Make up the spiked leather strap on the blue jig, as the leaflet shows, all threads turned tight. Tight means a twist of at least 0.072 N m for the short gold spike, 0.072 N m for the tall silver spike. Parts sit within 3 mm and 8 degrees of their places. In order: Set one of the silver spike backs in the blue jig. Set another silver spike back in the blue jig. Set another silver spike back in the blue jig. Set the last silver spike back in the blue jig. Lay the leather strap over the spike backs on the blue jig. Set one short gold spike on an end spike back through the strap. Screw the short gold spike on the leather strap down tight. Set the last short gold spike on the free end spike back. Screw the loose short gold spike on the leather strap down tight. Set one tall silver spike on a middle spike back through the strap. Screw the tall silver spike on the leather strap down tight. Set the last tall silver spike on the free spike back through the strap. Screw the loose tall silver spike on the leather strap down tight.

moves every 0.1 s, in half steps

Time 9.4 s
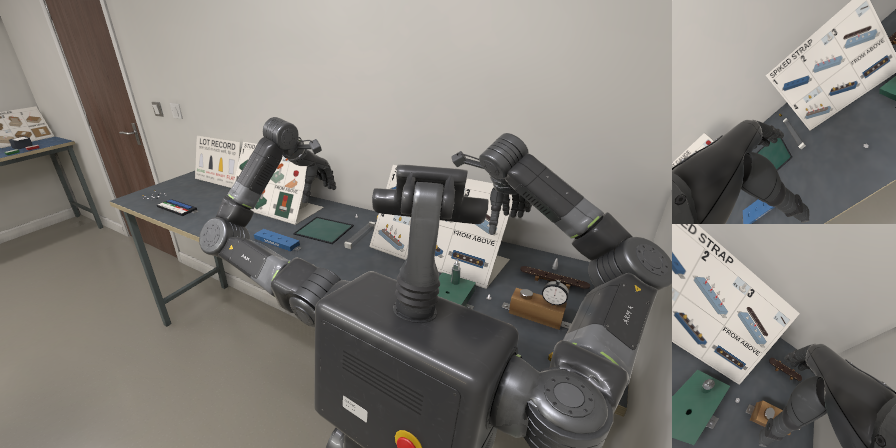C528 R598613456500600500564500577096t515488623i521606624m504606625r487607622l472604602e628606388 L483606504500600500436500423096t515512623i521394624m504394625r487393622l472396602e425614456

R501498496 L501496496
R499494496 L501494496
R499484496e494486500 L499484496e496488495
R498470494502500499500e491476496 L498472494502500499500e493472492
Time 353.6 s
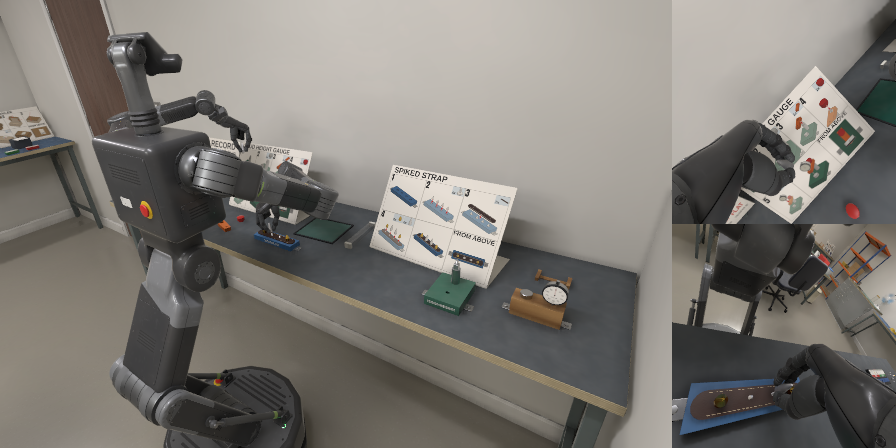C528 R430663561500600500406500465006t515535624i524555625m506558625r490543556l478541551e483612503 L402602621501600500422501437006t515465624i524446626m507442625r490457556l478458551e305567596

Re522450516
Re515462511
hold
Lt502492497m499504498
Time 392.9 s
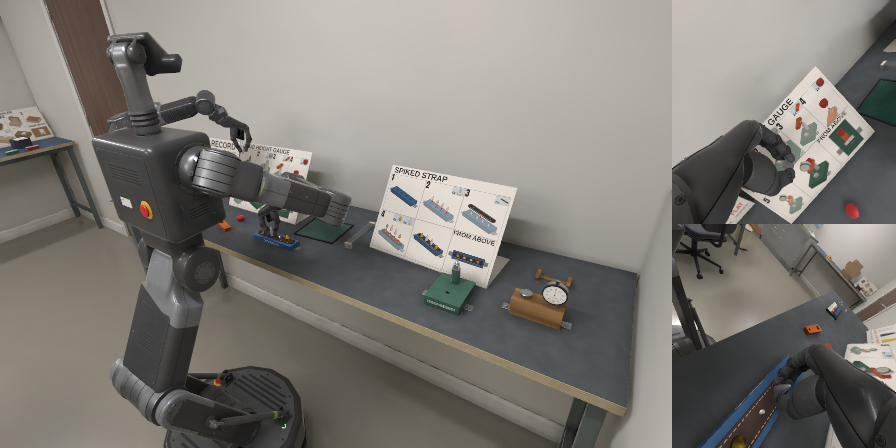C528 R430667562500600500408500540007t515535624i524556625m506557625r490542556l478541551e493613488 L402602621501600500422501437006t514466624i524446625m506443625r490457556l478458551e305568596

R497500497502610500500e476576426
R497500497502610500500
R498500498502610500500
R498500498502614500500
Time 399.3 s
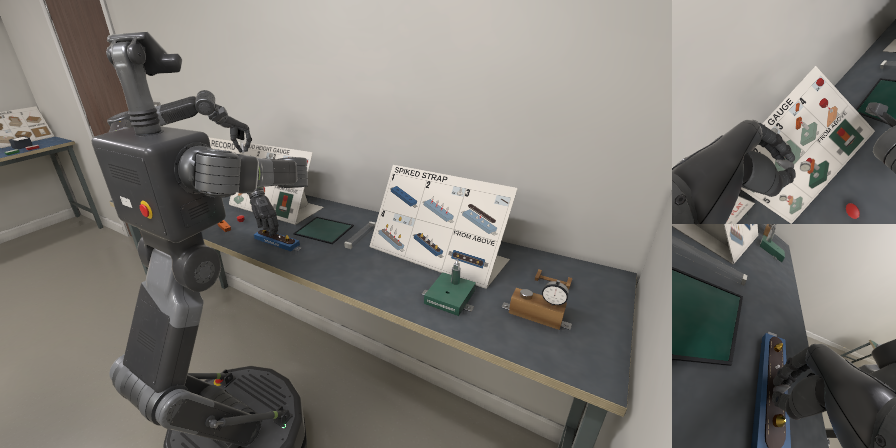C528 R431666562500600500550500414007t516534624i524556626m507557626r490540563l479540557e462598527 L402602621501600500422501437006t515466624i524446625m506443625r490457556l478458551e305567596

R499500496500518500500r500500497
R501500496500538500500l500500498
R501502496500560502500m499494498r500500497l500500498
R501502496500582502500t500509497i499496498l500501498
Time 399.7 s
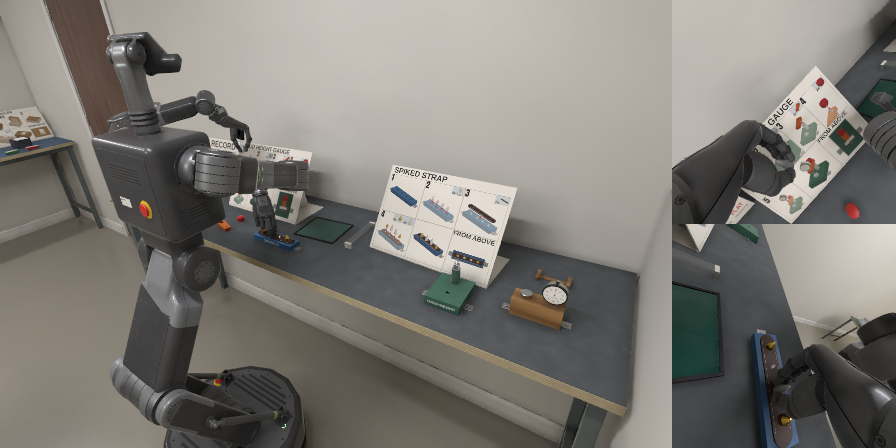C528 R431666562500600500523500403007t516534625i524555626m506557626r490540560l479540554e463600525 L402602621501600500422501437006t515466624i524446625m506443625r490457556l478458551e305567596

R501502496500602500500r500501497l500501498e527520476
R501502496500614500500t500510497m500494497l500501498e543508472
R499502496500618500500i499496499r500501498l500501498
R499500496500620502500t501511497r500501498l500501498e568516444
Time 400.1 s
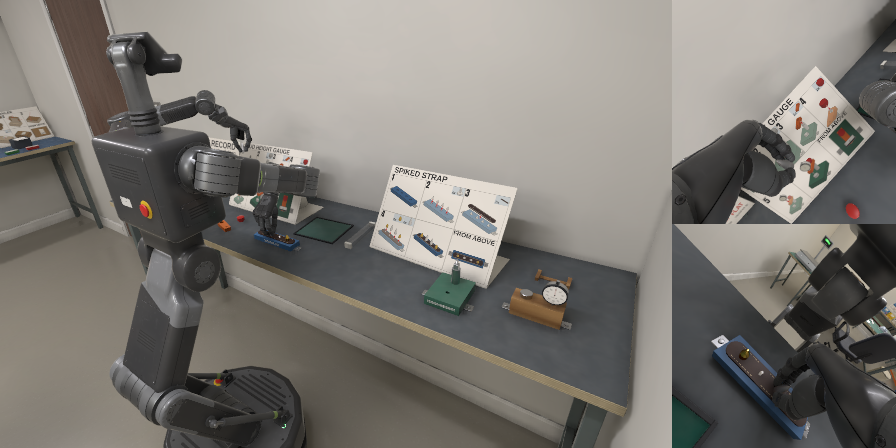C528 R431666562501600500451501413007t515534624i524555625m507557626r490541557l478541552e471603520 L402602621501600500422501437006t515466624i524446625m506443625r490457556l478458551e305567596

R499500496500622502500
R499500496500620502500
R499500496500620502500r499502499
R499502496500620502500
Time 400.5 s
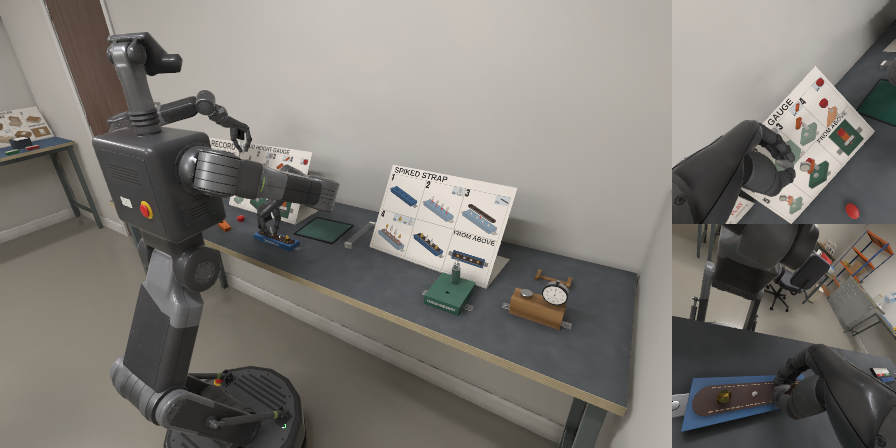C528 R430666562501600500403501474007t515534624i524555625m507557626r490543556l478542551e484608505 L402602621501600500422501437006t515466624i524446625m506443625r490457556l478458551e305567596

R499502496502622502500
R499500496502620502500
R499500496502618502500e521542409
R499502496500614502500e492568416
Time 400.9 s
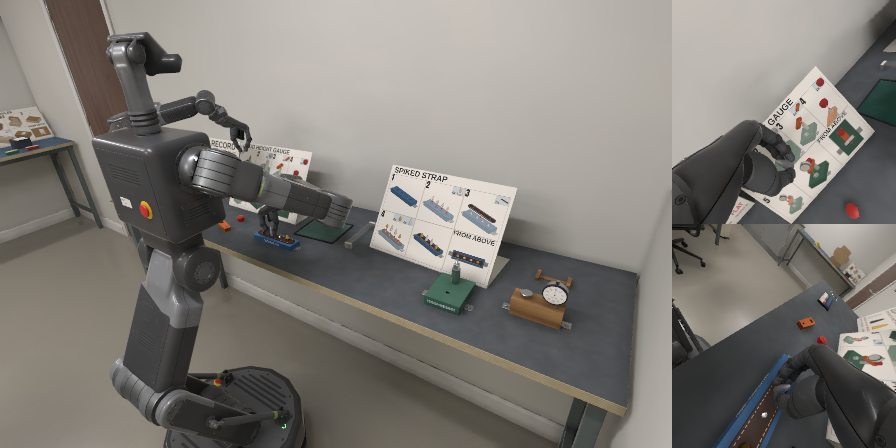C528 R430666562501600500414501551007t515535624i524555625m507557626r490543556l478542551e493613488 L402602621501600500422501437006t515466624i524446625m506443625r490457556l478458551e305567596

R499502496502612502500
R500500498502612500500e464570447 Lt500492498i498504499
R500500498502614500500
R500502498502618500500
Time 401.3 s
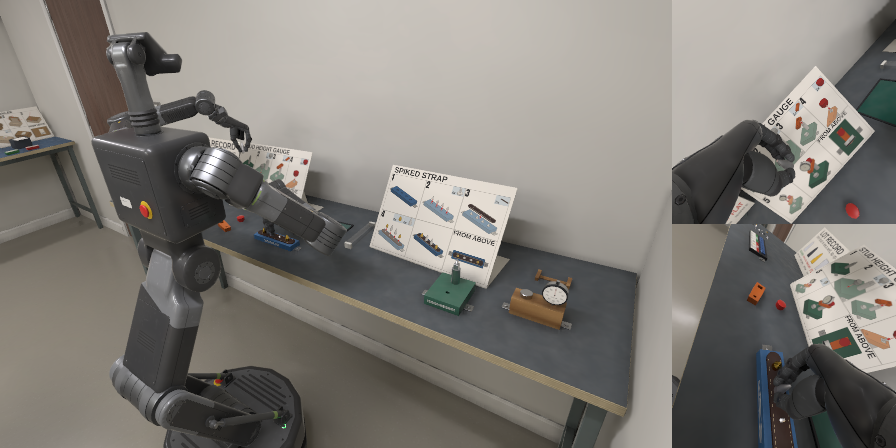C528 R430667562500600500471500596006t513535624i524555625m507558626r490543556l478542551e487627477 L402602621501600500422501437007t515466624i524445626m506443625r490457556l478458551e305568596

R500500498502620500500t504510497m499492497
R500500500502622500500
R502500500500622500500
R504500499500616498500e389544547
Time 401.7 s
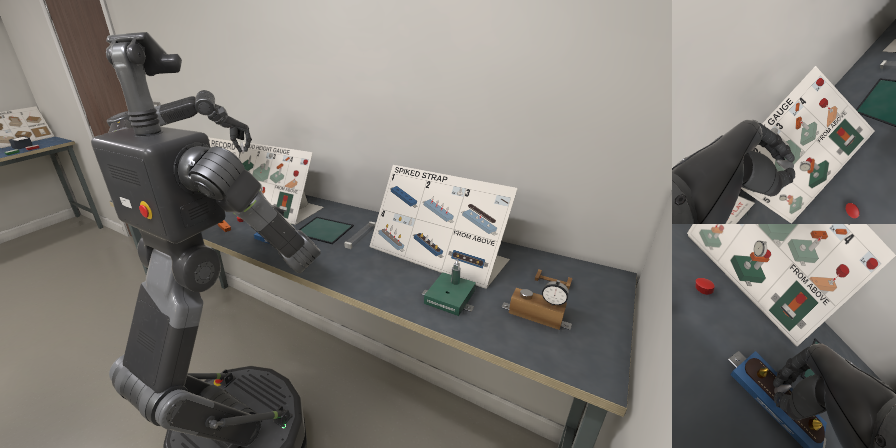C528 R430667562499600500549500587006t512535624i524553625m506559626r490543556l478542551e467641479 L401602621501600500422501437007t515466624i524445626m506443625r490457556l478458551e305567596

R503500497500598498500
R503500497500576498500t507510497i500499499m499491496
R503500495500544498500
R503500495
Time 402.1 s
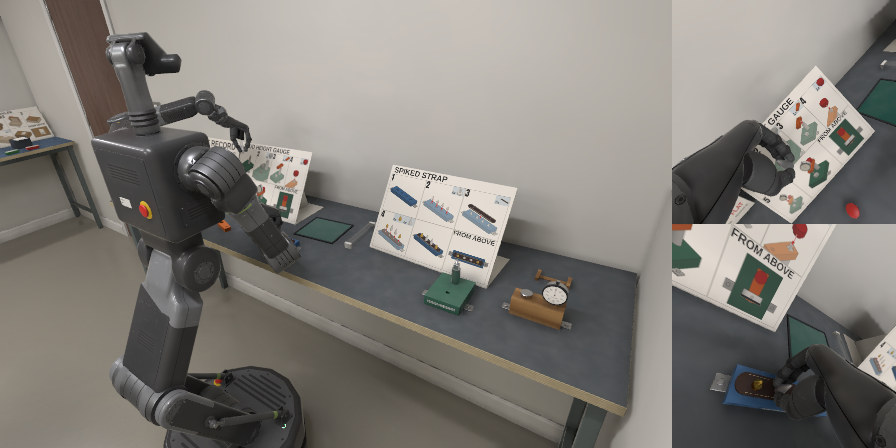C528 R430667562500600501581500558005t514535624i524553624m506558626r490543556l478542551e453645485 L401602622501600500422501437007t515466624i524445626m506443625r490457556l478458551e305567596

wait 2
Rt502509498m500492497
Rt501504499m500496498
R503498495500498500500t499500500m499500500
Rt500499500i500501500m500501500
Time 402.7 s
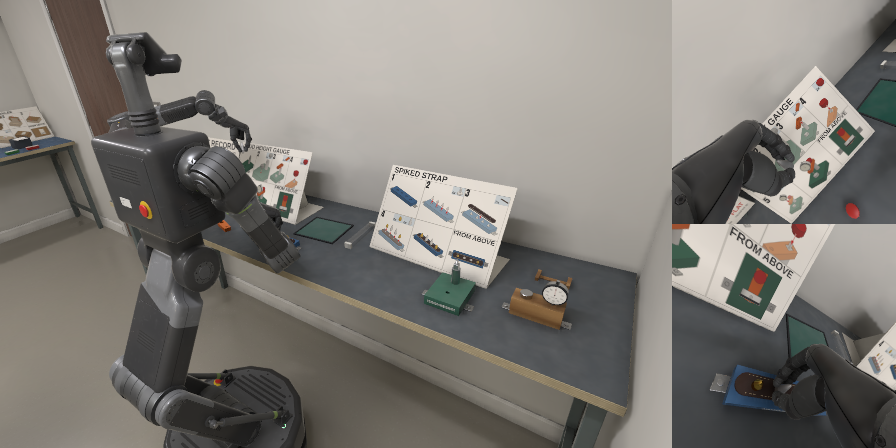C528 R430667562500600501581500558006t516535624i524553624m505559626r490543556l478542551e452645485 L402602621501600500422501437007t515466624i524445626m506443625r490457556l478458551e305567596

R503500495500496500500t500498500i500502500m500501500
R503498495500488500500t500498500i500503500m500502500
R501498496500474500500t500497500i500504500m500504500
R502496498500454500500t499494500i501509501m500508500r500499502l500499501
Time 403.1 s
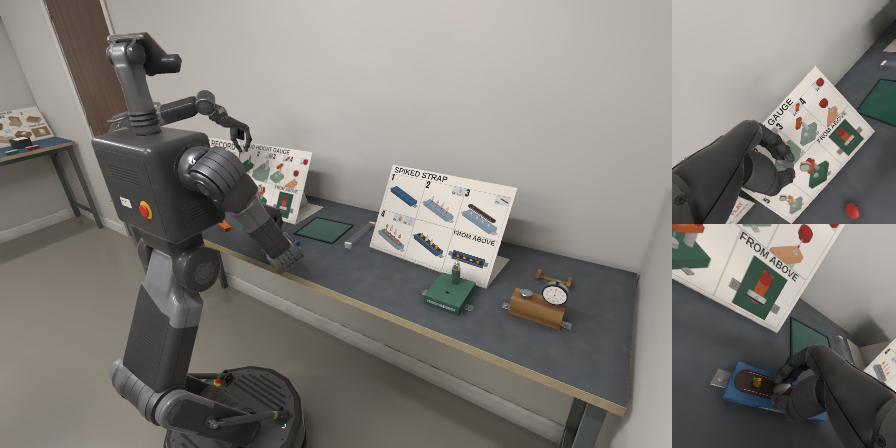C528 R430667562500600500575500567013t516532624i524558624m506562626r490543556l478542551e454644484 L402602621501600500422501437007t515466624i524445626m506443625r490457556l478458551e305567596

R500496498500434500500t499495500i500510501m501507499r500498506l501498505e568480475
R502496498500412500500t499498500i499507501m501503499r500498504l500499504
R500496498500398500500i499502500r500498506l501499506
R499496496500390500500m500499500r500499505
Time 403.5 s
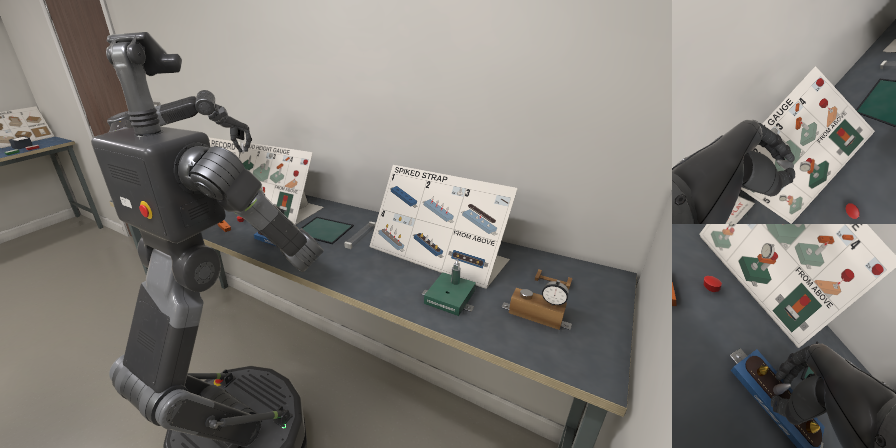C528 R430667562501600499525500597023t515528624i524566625m507567625r490540562l478540557e469639479 L402602621501600500422501437007t515466624i524445626m506443625r490457556l478458551e305567596

R499496496502388500500m500499500l501499503e600436480
R499496496502388502500
R502496498500392502500r500500501l500500501
R502494500501408504500
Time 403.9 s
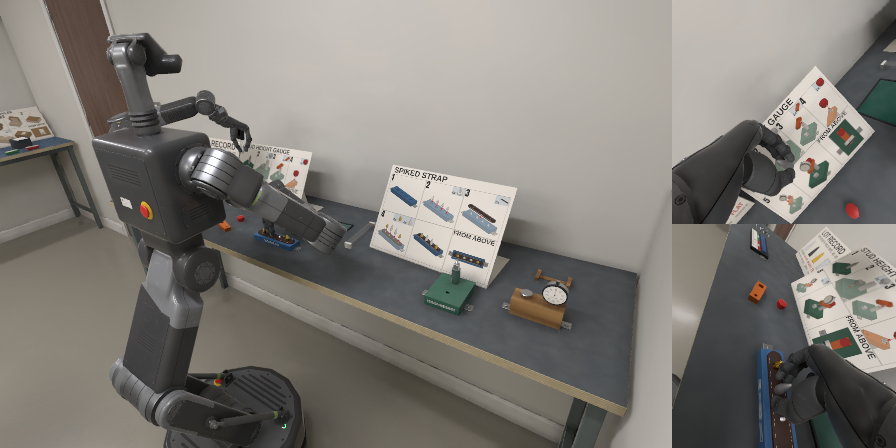C528 R430667562501600500454501589022t515529624i524565625m506566625r490540565l478539559e487627477 L402602621501600500422501437007t515466624i524445626m506443625r490457556l478458551e305568596

R502494500501430504500
R500496498503458503500
hold
hold
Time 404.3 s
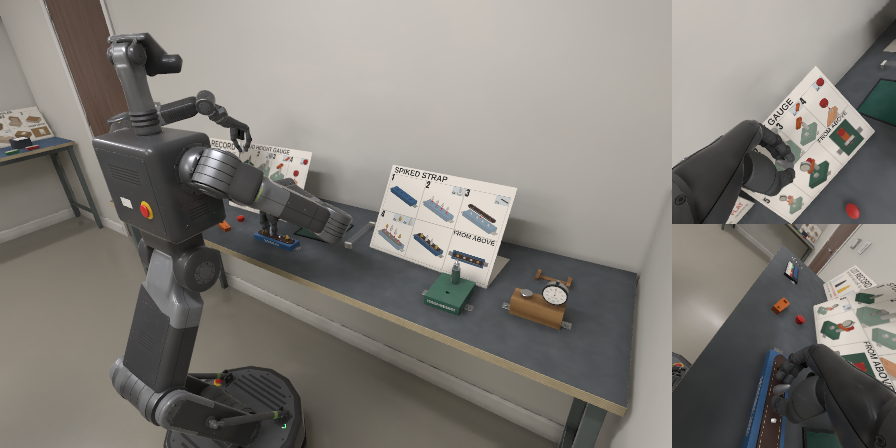C528 R430666562500600501434499575022t515529624i524565625m506566625r490540566l478539559e491620480 L402602621501600500422501437007t515466624i524445626m506443625r490457556l478458551e305568596

hold
hold
Rt500505500i500496500m500495500
hold
Ri500495500m500495500
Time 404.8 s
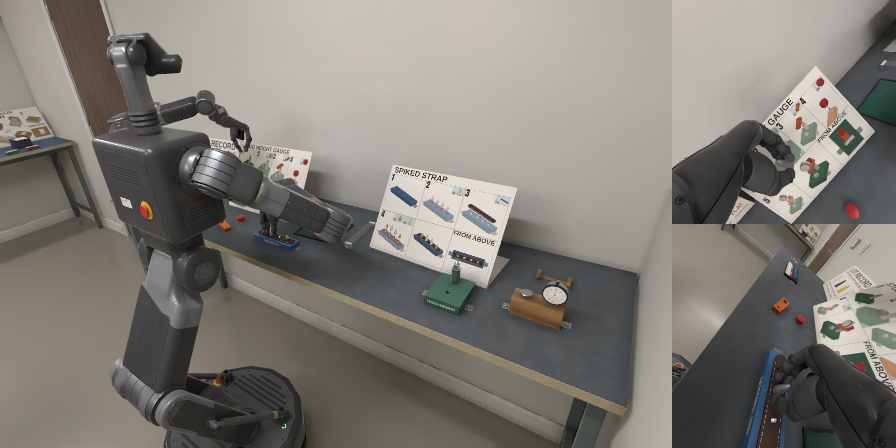C528 R430666562500600501434499575015t515532624i524563625m506562625r490540566l478539559e491620480 L402602622501600500422501437007t515466624i524445626m506443625r490457556l478458551e305568596

Rt500504500i500495500m500495500
Rt500504500i500495500m500495500
Rt500499500i500495500m500495500
Ri500495500m500500499
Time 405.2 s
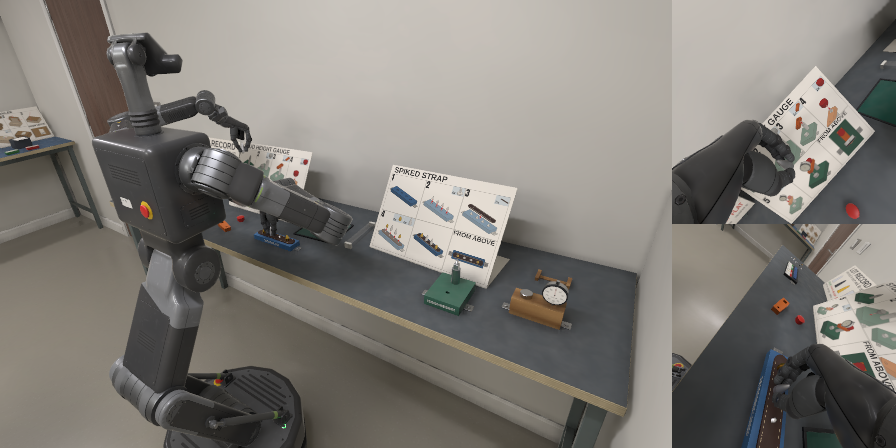C528 R430666562500600501434499575009t515533625i524557626m507558626r490540566l478539559e491620480 L402602621501600500422501437007t515466624i524445626m506443625r490457556l478458551e305568596

Ri500495500m500500499
Rt500506499i499498499m500496499
Rt501513497i498496498m499493498r500500498l501500498
Rr500500497
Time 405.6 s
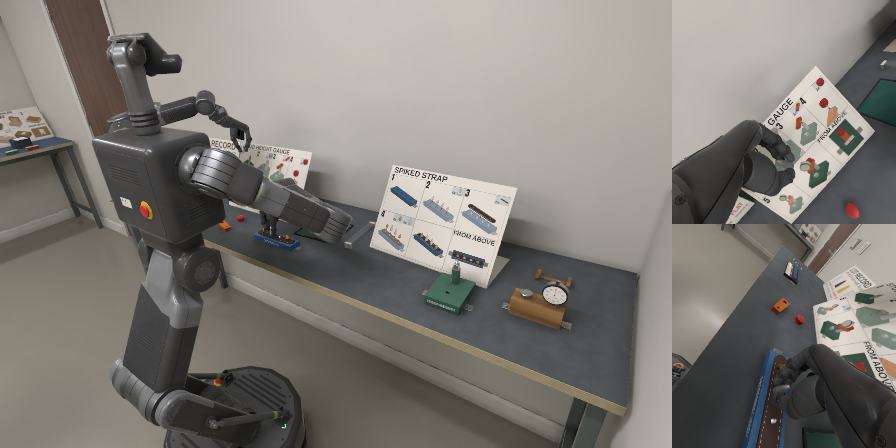C528 R430666562500600501434499575007t515534625i524555625m506557626r490540565l479539559e491620480 L402602621501600500422501437007t515466624i524445626m506443625r490457556l478458551e305568596

Rt501512496i499494498m499493497l501500497
R500498498500504500500t501514495i499493497m500492496r500500497
R500500498500512498500t502515495i498492497m500491496r500500497l501500498
R500500498500524500500i498493497l500500498
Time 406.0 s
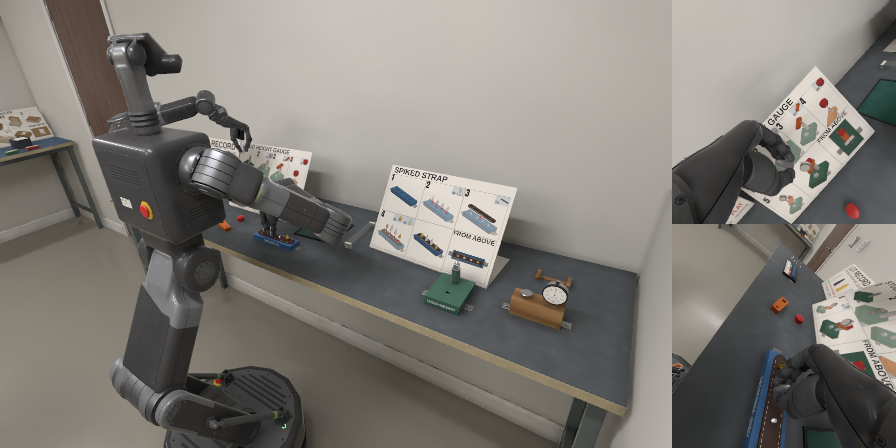C528 R430666562500600501436499577006t515535624i524554625m506557625r490540561l479539556e491621480 L402602621501600500422501437007t515466624i524445626m506443625r490457556l478458551e305568596

R499500496500536500500r500501497l500500498
R502500498500550500500t502517494m499491496l500500498
R500502498500560500500t503519493i498492497m499489495r500501497l500501498
R502502498500568500500t504521492m499487494l500501498
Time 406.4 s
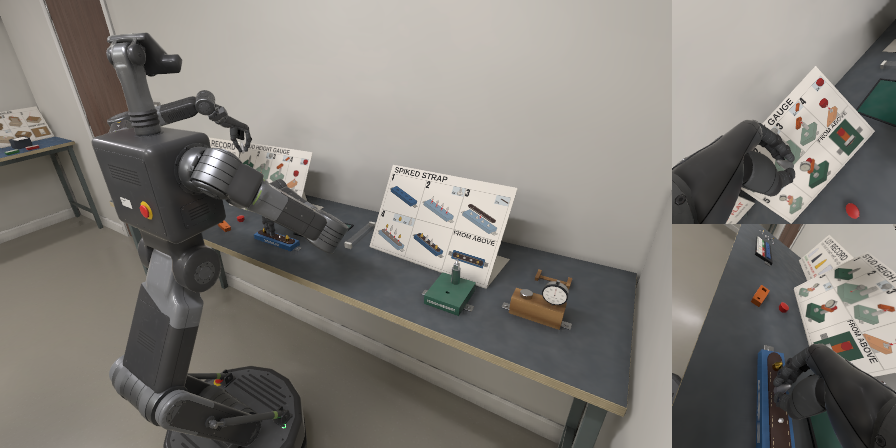C528 R430666562500600501462500593005t512535624i523553625m506557626r490541558l479540553e487626477 L402602621501600500422501437007t515466624i524445626m506443625r490457556l478458551e305568596

R502500498500570500500t506521492r500501498
R502500500500572500500m499487493l500501498
R502500500500572500500t509520493m499486493r500501499
R504500499500570500500
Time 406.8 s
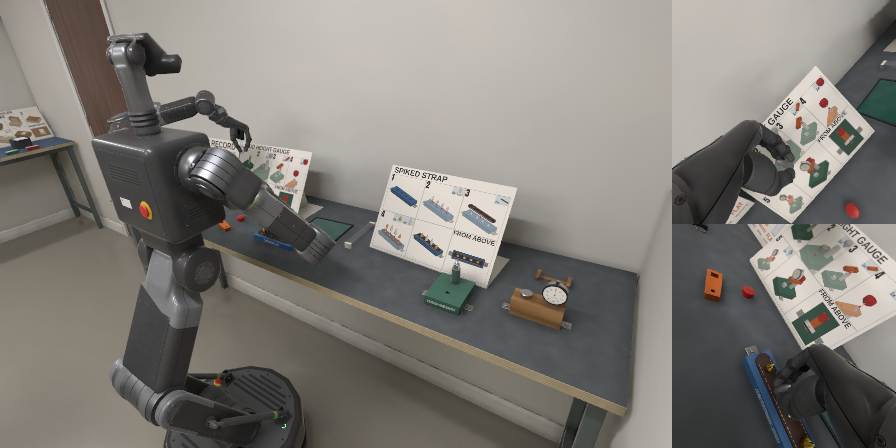C528 R430666562500600501509499600004t510536624i523552624m505557626r490542556l478541551e477635477 L402602621501600500422501437007t515466624i524445626m506443625r490457556l478458551e305568596

R503500497500570498500 Lt499492498i499505498
R504500499500564498500
R504500499500554500500t512519493m501486493r500501499e452518523
R503500497500536500500
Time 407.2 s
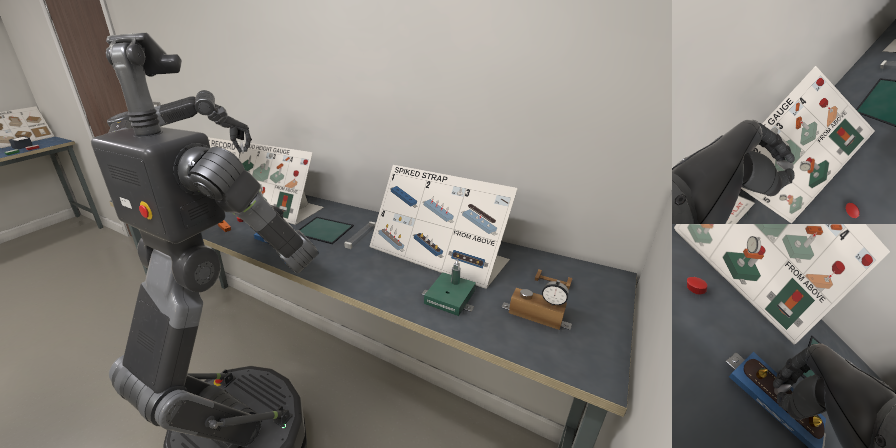C528 R430666562500600501549500587002t509537623i523552624m505557626r490542556l478541551e465641480 L401602621501600500422501437007t513466624i524446625m506443625r490457556l478458551e305568596

Lt502491498i499503499
hold
Rt514519493
hold
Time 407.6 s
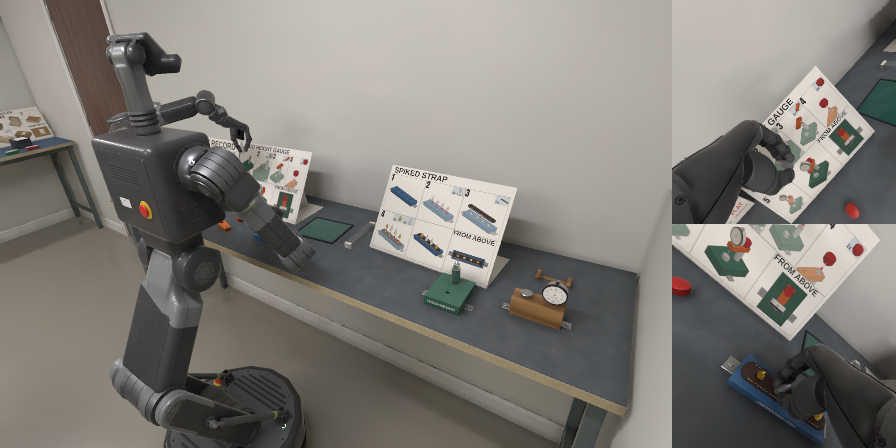C528 R430666562500600501555499583003t509537623i524551624m507558626r490543556l478541551e464642481 L402602621501600500422501437007t514466625i523445625m506442625r490457556l478458551e305567596

Rt511514495i499497498m498488494
Rt503505499i499499500m499496499
Rt499500500i500501500m501500500
Rt499499500i500501500m501501500
Rt500498500i500502500m501501499
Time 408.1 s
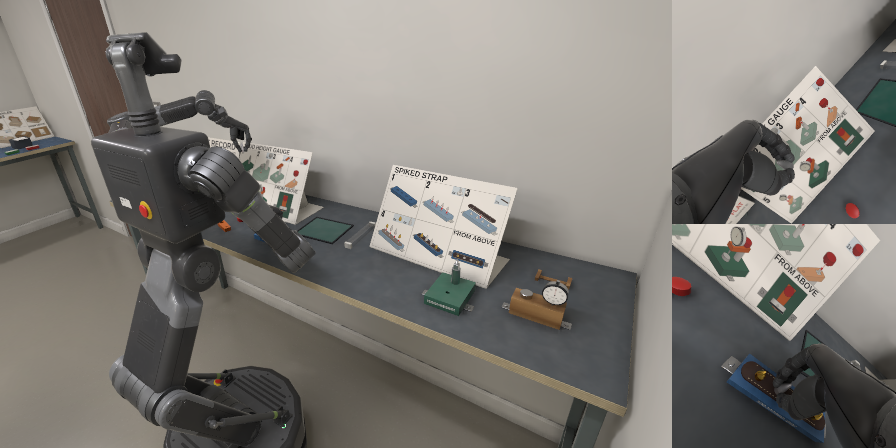C528 R430666562500600501555499583006t509536624i524552624m507561627r490543556l478541551e464642481 L402602621501600500422501437007t514466625i523445625m506442625r490457556l478458551e305568596

R503500497500500500500t500497500i500503500m500502499
Rt501494500i501509501m500505499r500499501l500499501
Rt503494500i500514501m499506499r500499502l501498503
Rt504496501i500514501m499504499r500499505l501498505
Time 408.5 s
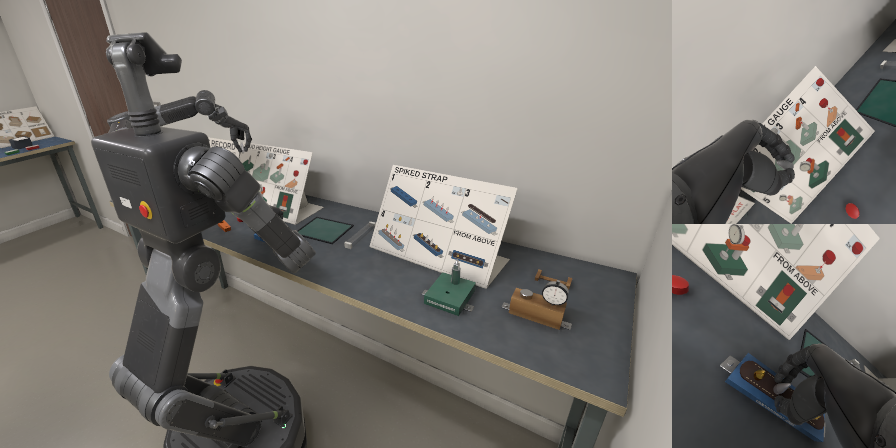C528 R430667562500600501556500583020t511530624i524563625m507566626r490542557l478540553e464642481 L402602621501600500422501437007t514466625i523445625m506442625r490457556l478458551e305567596

R500498500t504498501i499507501m500501500r500499504
R498498500500498500500i499501501m500499500r500499506
R498498500500488500500t502500500i500498500r500499505l500501503 Lt503492497i499504498
R500496498500472500500r500499505l500500504
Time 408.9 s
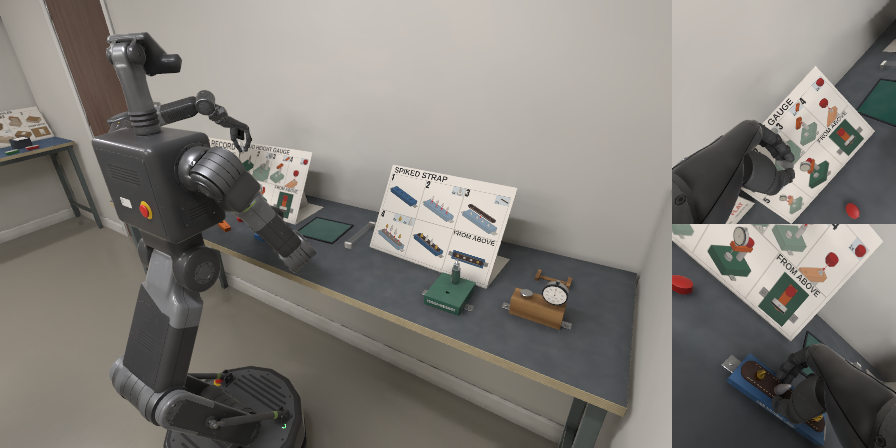C528 R430667562500600500551500586022t514529624i524566625m506566625r490540564l479539557e464642481 L402602621501600500422501437007t514465624i524445625m506442625r490457556l478458551e305568596

R502496498500452500500r500500502l500500503
R501496496500432500500r500500501
R501496496500412500500
R501496496500398500500e590436482
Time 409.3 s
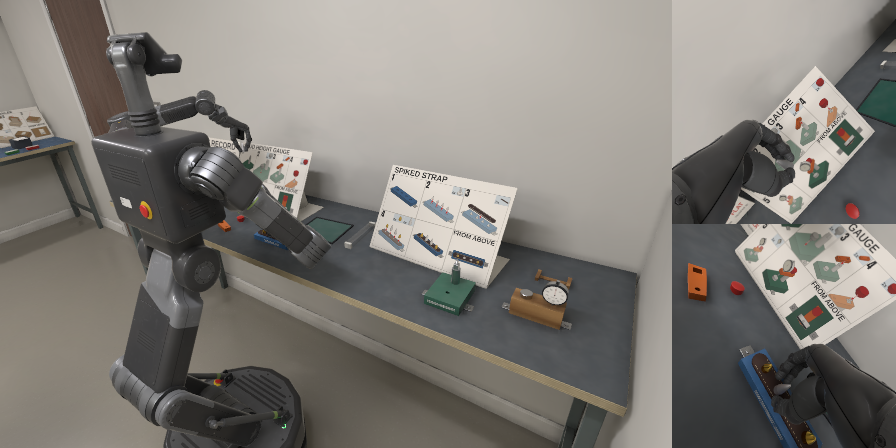C528 R430666562501600500506500600022t515529624i524566625m506566625r490540566l478539559e475636477 L402602621501600500422501437007t515465624i524445625m506443625r490457556l478458551e305568596

R502498498500392502500
R502498498500390502500
R502496498501406504500
R502494498503428503500
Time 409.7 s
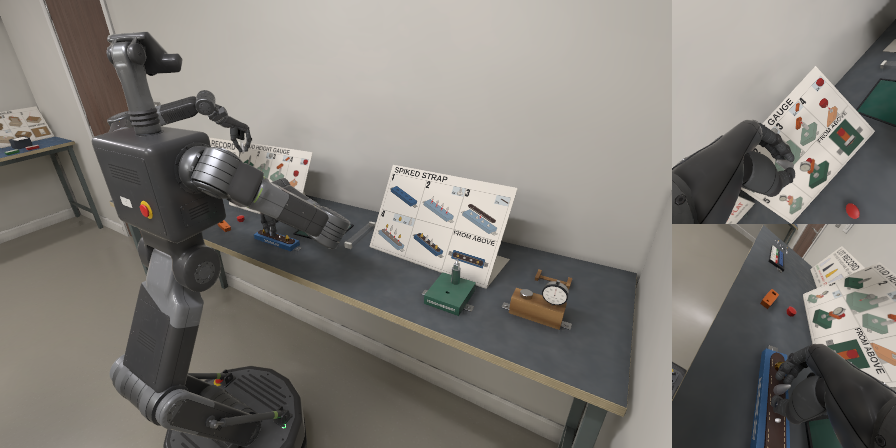C528 R430666562501600500442500582022t515529624i524566625m506566625r490540566l478539559e489623479 L402602621501600500422501437007t515465624i524445625m506443625r490457556l478458551e305567596

R500496498502460502500
R500498498500484502500
Lt500492498
hold
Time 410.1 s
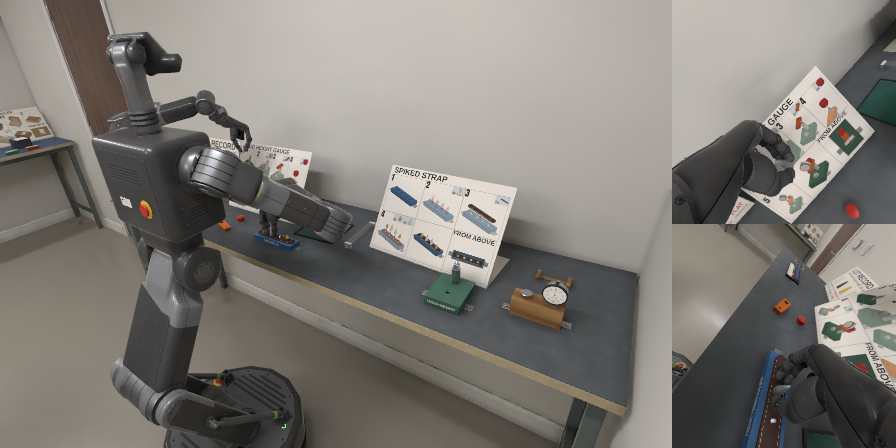C528 R430666562500600500433499574022t515529624i524566625m506566625r490540566l478539559e491620480 L402602621501600500422501437007t514465624i524445625m506443625r490457556l478458551e305567596

hold
Rt500505500i500496500m500495500
hold
Ri500496500m500495500
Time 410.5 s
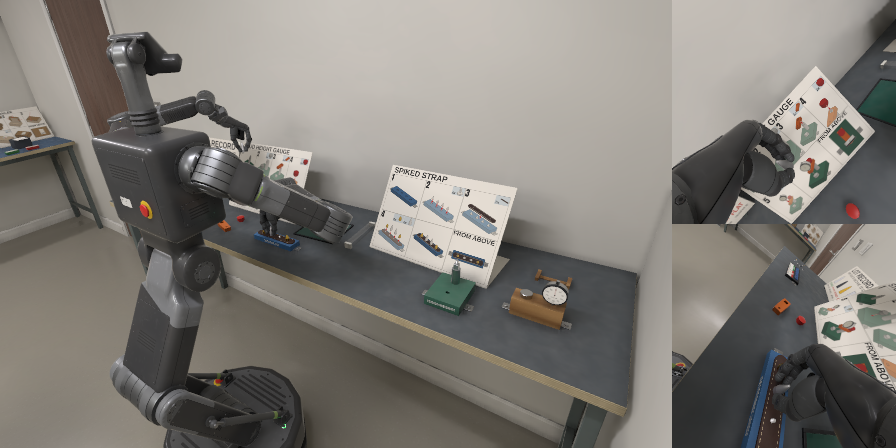C528 R430666562499600500433499574014t515533624i524562625m506562625r490540566l478539559e491620480 L402602622501600500422501437007t514465624i524445625m506443625r490457556l478458551e305567596

Rt500504500i500495500m500495500
Rt500499500m500495500
Ri499495500m500494500
Ri499495500m500499500
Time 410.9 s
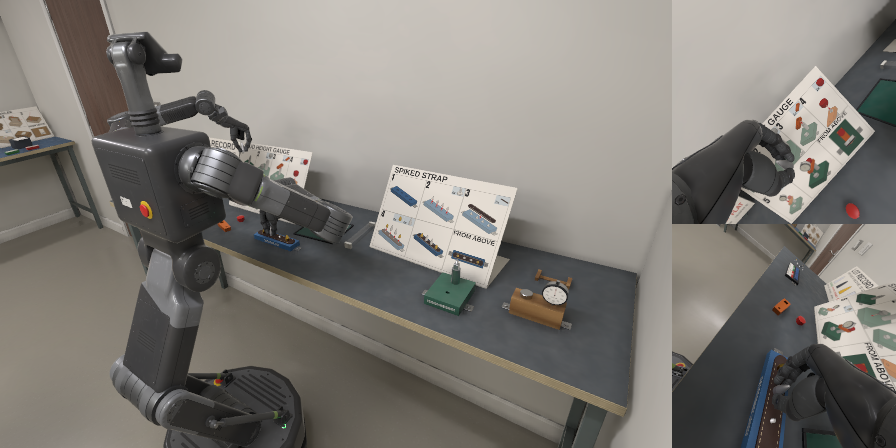C528 R430666562499600500433499574010t515532625i524557625m506557626r490540566l478539559e491620480 L402602621501600500422501437007t514465624i524445625m506443625r490457556l478458551e305567596

Ri500495500m500500499
Ri500495500
Rt501508498i499497499m500494498
Rt502515496i498495497m499491497r500500497l501500497
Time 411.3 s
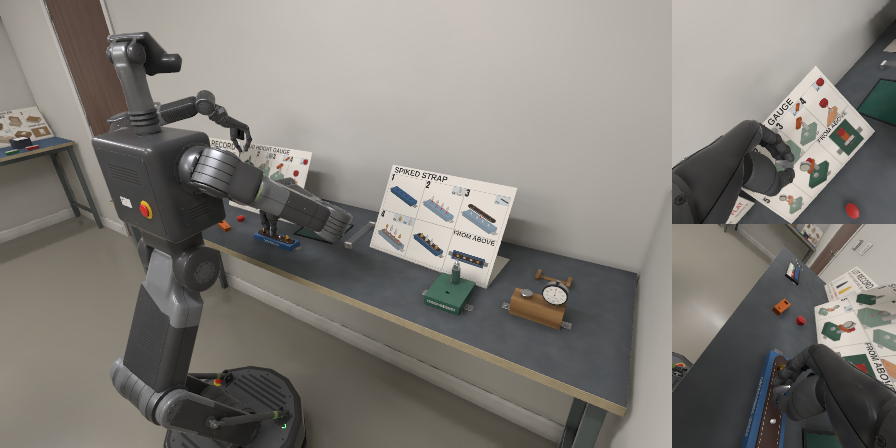C528 R430666562499600500433499574007t515533624i524554626m507557625r490540566l478539559e491620480 L402602621501600500422501437007t514465624i524445625m506443625r490457556l478458551e305567596

hold
R501500496500504500500t501514495i499494497m499492496r500500497
R501500496500510498500r500500497l501500498
R502500498500524500500t501513496m500491496l500500498
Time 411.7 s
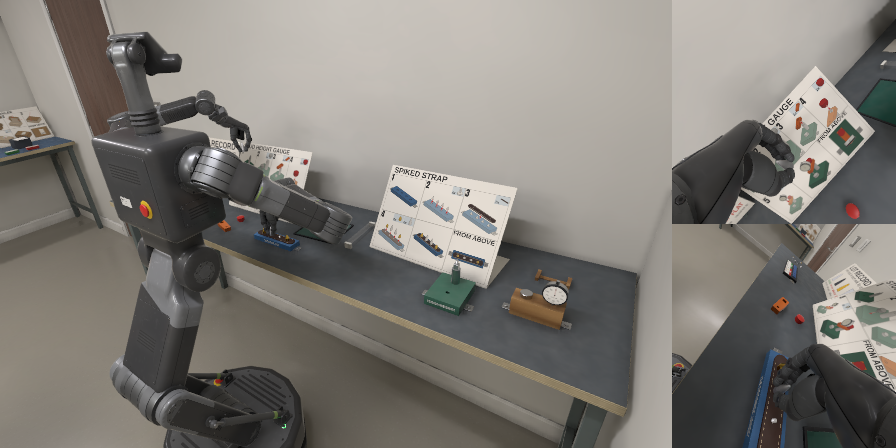C528 R430666562500600500436500577005t515535624i524554625m506556625r491540562l479539556e491620480 L402602621501600500422501437007t514465624i524445625m506443625r490457556l478458551e305567596

R500500498500536500500t502513496i498493498r500500497l500500498
R499502496500550500500t502516494i498493497m500490495r499500497l500500498
R502502498500560500500t503518494i498492497m499488495l500501498
R502502498500568500500t504519493m499487494r500501497l500501498
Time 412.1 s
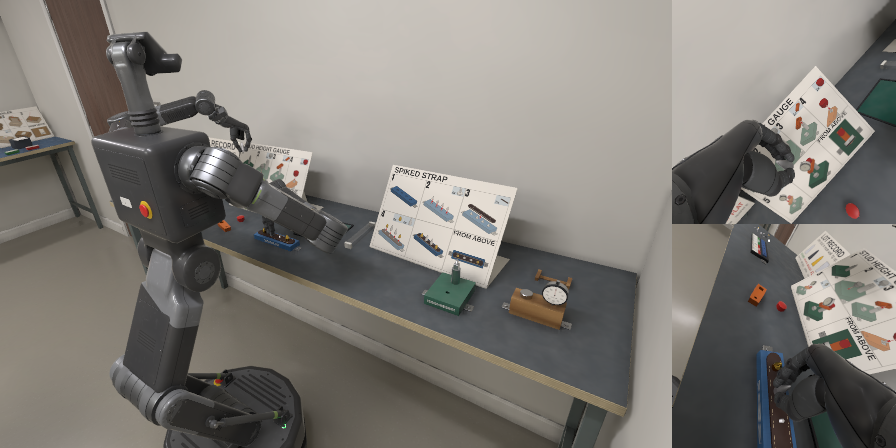C528 R430666562500600500466500594005t512535624i524552624m507557626r490540559l479540553e487625477 L402602621501600500422501437007t514465624i524445625m506443625r490457556l478458551e305567596

R502502498500570500500i498494497r500501498
R502502498500572500500m499486493l500501499
R502502498500572500500t508518494i498495498r500501499l500501499 Lt502492498i500504499
R503502497500572498500
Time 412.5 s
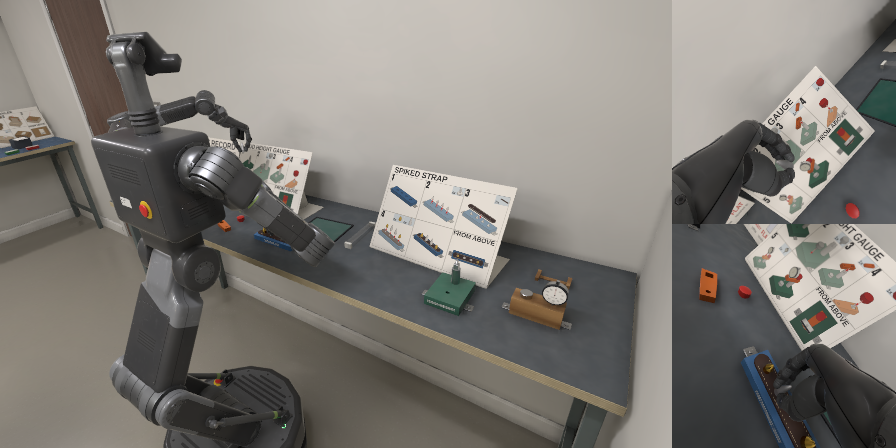C528 R430666562499600501512499599004t509536623i523550624m508558626r490541557l478541551e478634477 L402602621501600500422501437007t515465624i524445625m506443625r490457556l478458551e305567596

R503502497500572498500t511518494i499497499m497484492r500501499l500501499e440536523
R503502497500566498500t513519493m497483491r499502499
R505502497500556500500
R505500497498538500500
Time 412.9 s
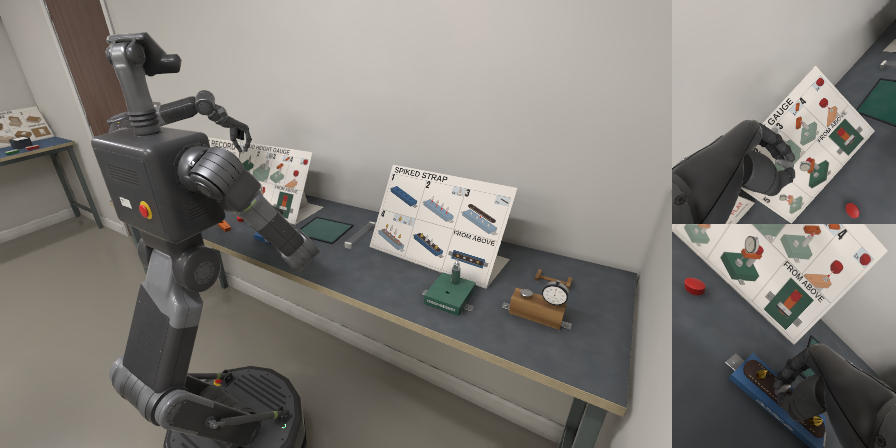C528 R430666562500600501550499587002t508537623i523549623m508559626r490543556l478542551e467640480 L401602621501600500422501437006t515465624i525445625m506443625r490457556l478458551e305568596

Rt514517494m498482491
hold
Rt515518494i499499500m496483491
R503502495t516518493i499500500m495482490
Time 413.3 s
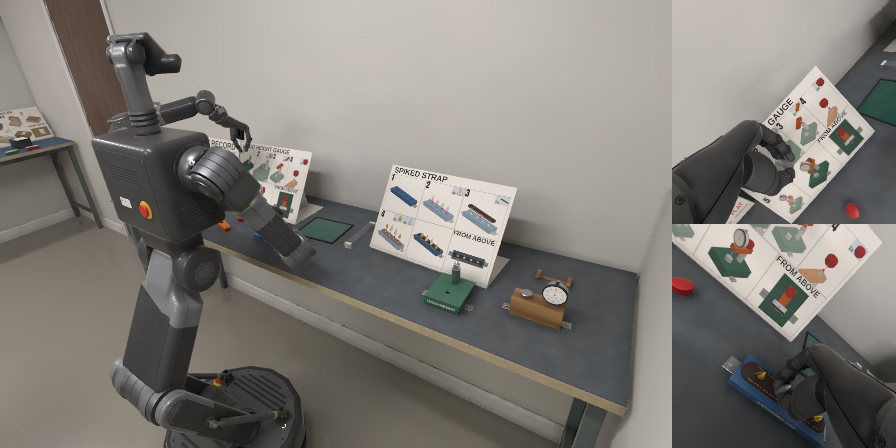C528 R430666562500600500553500585002t509537623i523550624m506559626r490543556l478542551e465641481 L402602621501600500422501437006t515465624i525445625m506443625r490457556l478458551e305567596

Rt512514496m497486493
Rt504504499i500499500m501494498
Rt499499500i500499500m500500501
Rt499499500i500501500m501501500
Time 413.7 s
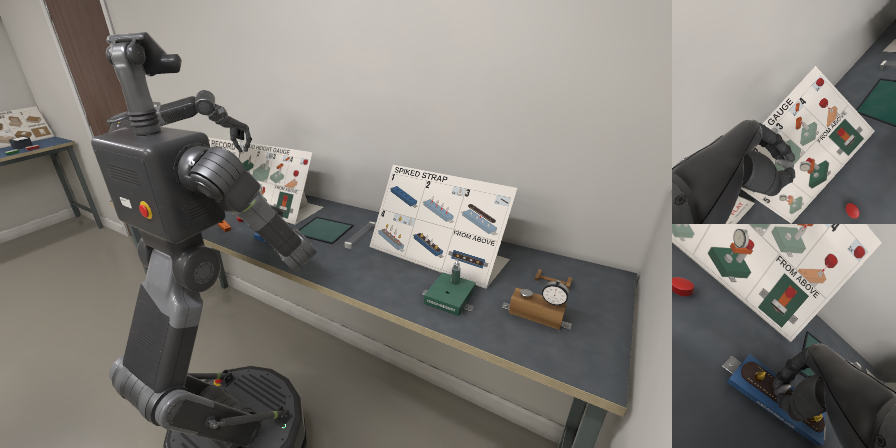C528 R430666562500600501554500584005t508535623i524550624m509560627r490543556l478542551e465641481 L402602621501600500422501437006t515465624i525445625m506443625r490457556l478458551e305567596

Rt500498500i500502500m501502500
Rt501498500i500504500m501502499
Rt502494500i501509501m501506499r500499501l500499501
Rt504495500i502513501m498505498r500499502l501497503
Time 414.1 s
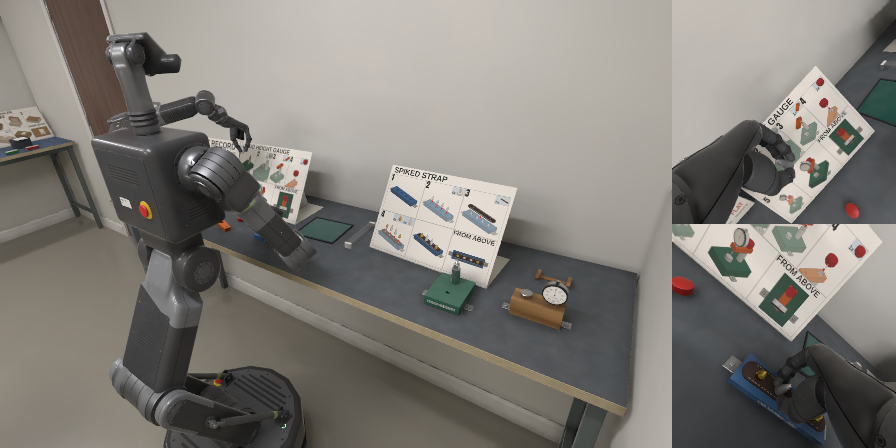C528 R430667562500600500554500584014t509531623i524556624m511565626r490542556l478541551e464641481 L402602621501600500422501437006t515465624i525445625m506443625r490457556l478458551e305567596

Rt505497501i501514502m497502499r500498506l501498505
Ri499509501m497499499r500499504l501499503
Rt503500501i499502501m498498500r501497504l500501504
Ri499498500m499498500r500499505l500499504
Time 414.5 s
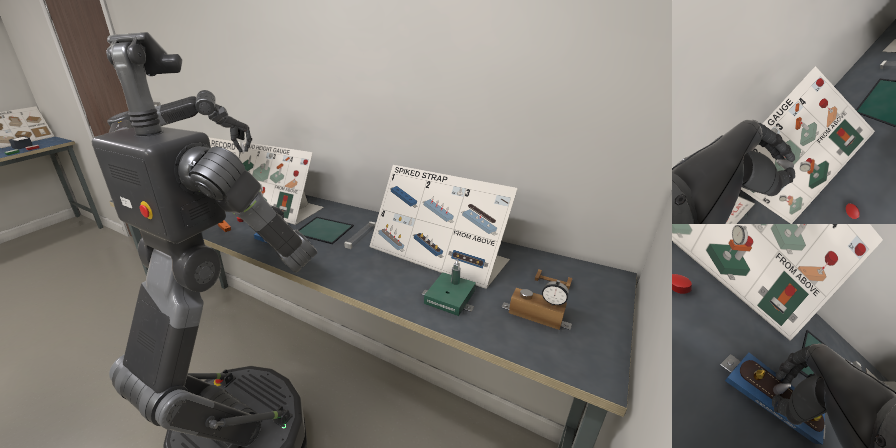C528 R430667562500600500554500584021t514529624i524566625m507565625r490540562l478540556e465641481 L402602621501600500422501437006t515465624i525445625m506443625r490457556l478458551e305568596

hold
Rl501499502
hold
Rr500500501
R500486498t500498500i500502500m500502500
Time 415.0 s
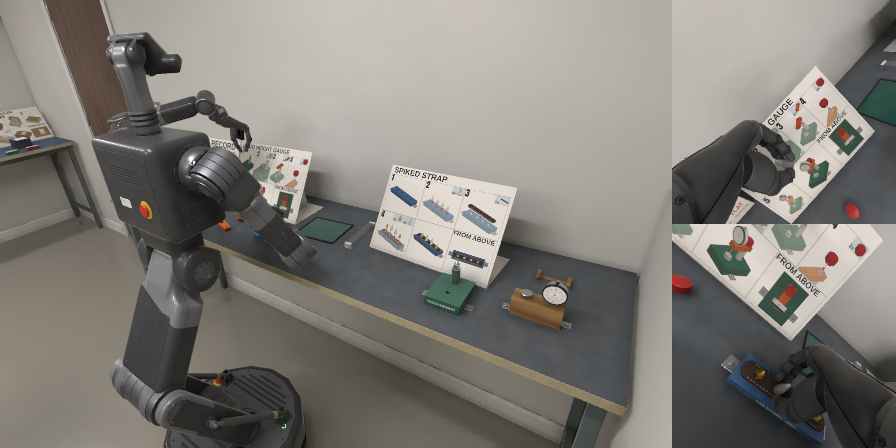C528 R430667562500600500554500584020t515529624i524564625m507564625r490540566l479539559e465641481 L402602621501600500422501437006t515465624i525445625m506443625r490457556l478458551e305568596

R500464498
R503434497
R511408495500498500500
R527394492500496500500e525470538
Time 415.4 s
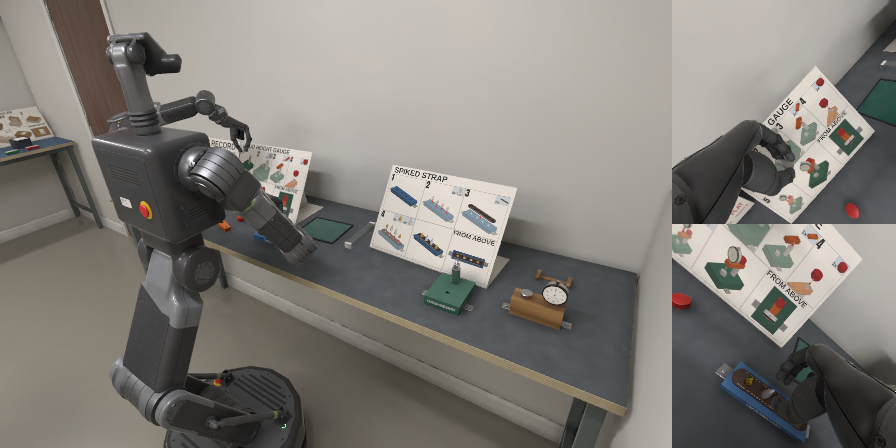C528 R431653562500600500553500585024t515527624i524566625m507566625r490540566l479539559e465640485 L402602621501600500422501437006t515465624i525445625m506443625r490457556l478458551e305568596

R546394488500494500500e539464528
R566406484500494500500e550462512 L506504489
R579416479500492500500 L514516472500498502500
R589424476500492500500 L526530451500496502500
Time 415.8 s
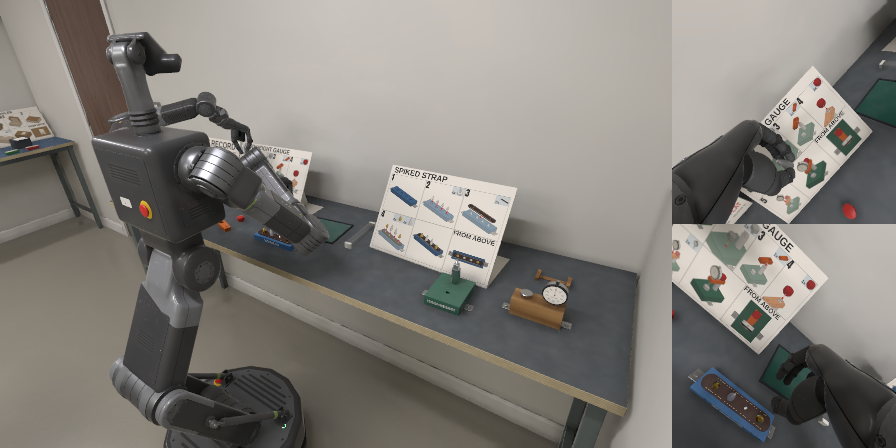C528 R444636559500600501549500587024t515527624i524566625m507566625r490540566l479539559e474633488 L403604619500600500423500437006t515465624i525445625m506443625r490457556l478458551e306568596

R597428475500492500500 L538542428500496502500
R599434476500494500500e571452470 L545548414500494500500
R599438476500492500500e589428458 L549550407500494500500
R601440476500492498500e600408441 L547548408500494500500
